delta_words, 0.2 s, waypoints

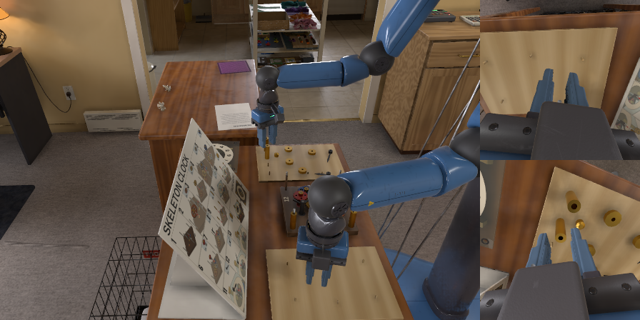R 75 676 1052, 0 100 0, 85 0 52, 30. L 147 661 498, 0 100 0, -98 0 20, 20. Base. Camera 752, -1 58 81, 100 2 0

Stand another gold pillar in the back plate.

R right 1 down 11 L right 0 B500500500
